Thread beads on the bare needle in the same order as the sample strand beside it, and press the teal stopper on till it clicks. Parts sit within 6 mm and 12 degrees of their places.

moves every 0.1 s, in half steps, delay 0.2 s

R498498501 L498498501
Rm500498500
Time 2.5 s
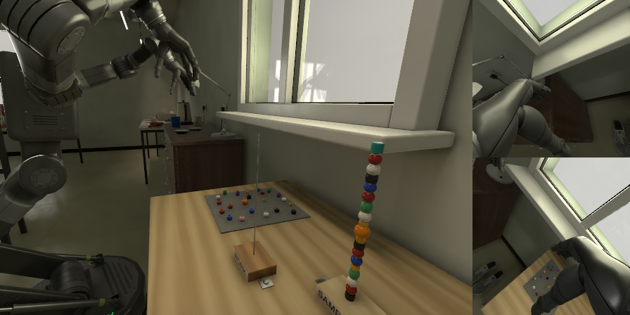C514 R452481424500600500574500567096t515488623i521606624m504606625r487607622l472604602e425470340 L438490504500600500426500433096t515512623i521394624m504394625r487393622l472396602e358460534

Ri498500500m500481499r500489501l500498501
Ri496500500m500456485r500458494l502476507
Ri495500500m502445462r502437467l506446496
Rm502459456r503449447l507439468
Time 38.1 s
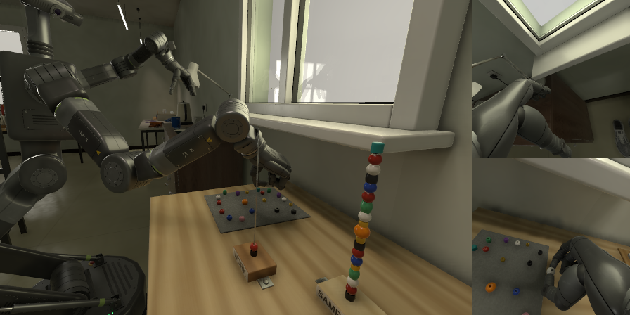C514 R522552377497595531599500510003t518533606i518558608m506544566r491541560l479540553e433543376 L438490504500600500426500433096t515512623i521394624m504394625r487393622l472396602e357460535

R480406439
R476408434e519444464
R474416433
R471418429
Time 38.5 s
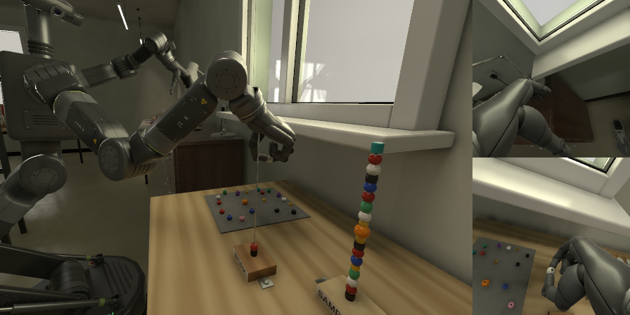C514 R520533365497595531599500510003t518533606i518558608m506544566r491541560l479540553e437532368 L438490504500600500426500433096t515512623i521394624m504394625r487393622l472396602e357460535

R470422425
R467428424
R471444429
R475468447
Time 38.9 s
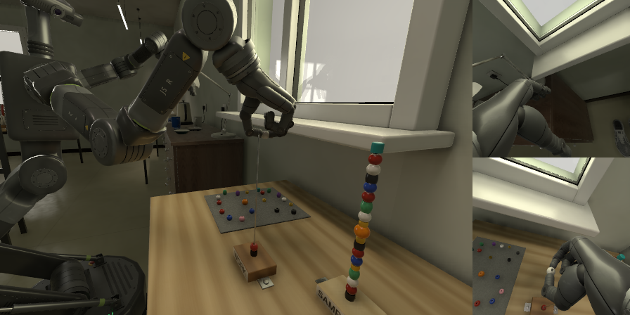C514 R514517350497595531599500510003t518533606i518558608m506544566r491541560l479540553e439521360 L438490504500600500426500433096t515512623i521394624m504394625r487393622l472396602e357460535

R483492467
R492508486
R497508495
hold
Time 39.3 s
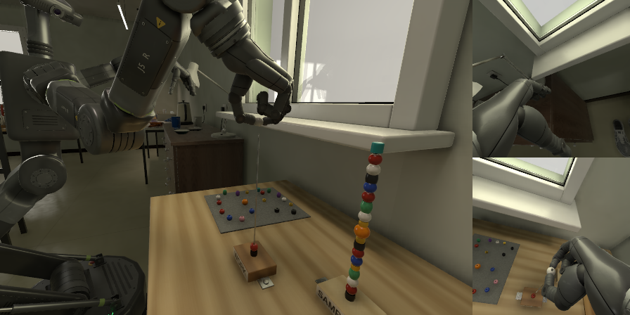C514 R510511341497595531599500510003t518533606i518558608m506544566r491541560l479540553e438514354 L438490504500600500426500433096t515512623i521394624m504394625r487393622l472396602e357460535

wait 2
R498500501
R500504500
R502508499
R500508500
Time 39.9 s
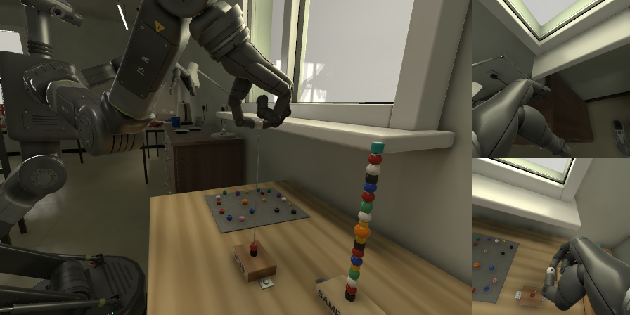C514 R510513340497595531599500510003t518533606i518558608m506544566r491541560l479540553e438515354 L438490504500600500426500433096t515512623i521394624m504394625r487393622l472396602e357460535

R498508501
R496506501
R496504501
hold
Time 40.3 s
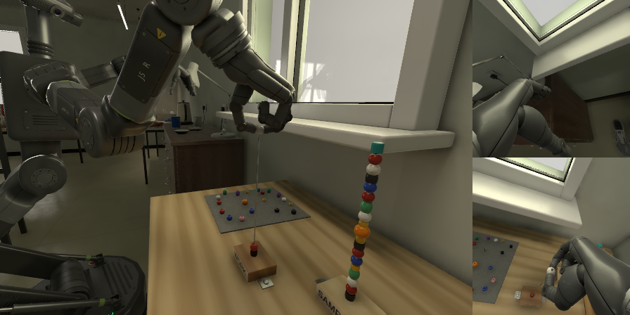C514 R511515339497595531599500510003t518533606i518558608m506544566r491541560l479540553e438516354 L438490504500600500426500433096t515512623i521394624m504394625r487393622l472396602e357460535

hold
hold
R496520501
R496548501502500499500
R498576501
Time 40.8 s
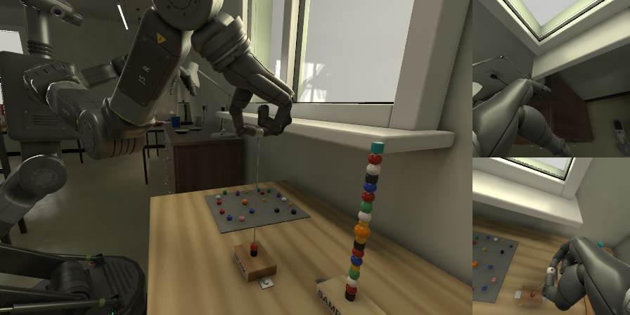C514 R511516339497595531599500510003t518533606i518558608m506544566r491541560l479540553e438516355 L438490504500600500426500433096t515512623i521394624m504394625r487393622l472396602e357460535

R498588501502500501500
R499596502t499502499i501495497m500501500r499501499
R499598502
R496598501
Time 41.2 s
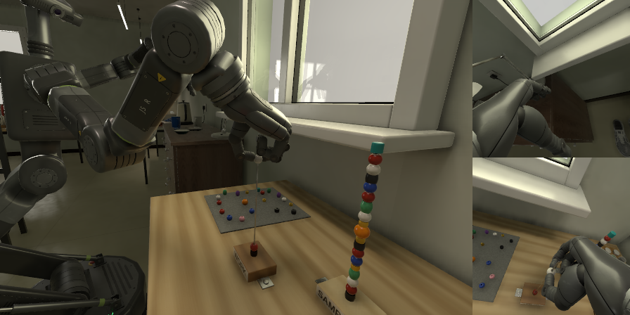C514 R510530339497595532599500510003t518533606i518558608m506544566r491541560l479540553e436525358 L438490504500600500426500433096t515512623i521394624m504394625r487393622l472396602e357460535

R496598501
R498596501
R498594501
R498576501
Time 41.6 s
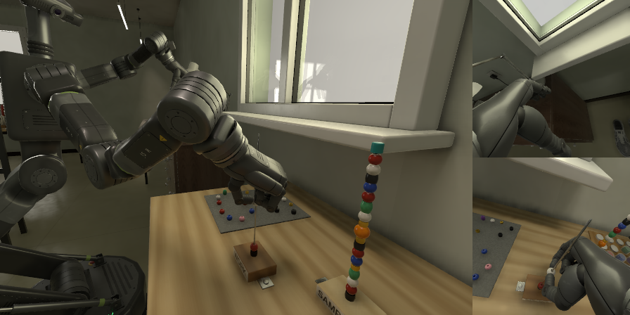C514 R510550340496594533599500510003t518533606i518558608m506544566r490542559l479541553e432535362 L438490504500600500426500433096t515512623i521394624m504394625r487393622l472396602e357460535

R498556501
R498526501
R496506501
hold
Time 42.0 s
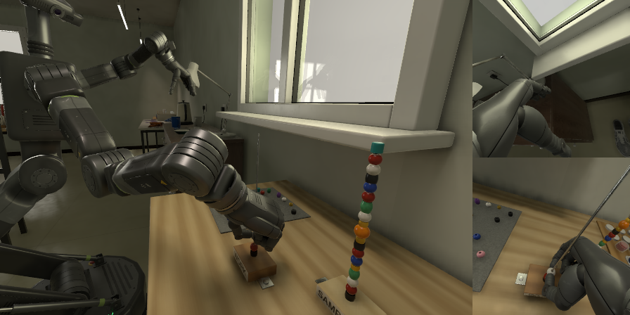C514 R510567339496594533599501510003t518533606i518558608m506544566r490542559l479541553e429540364 L438490504500600500426500433096t515512623i521394624m504394625r487393622l472396602e357460535

hold
R498496501t500501499i501496498
R498496494t500501500i500499500
R492494479t500499500i500501500
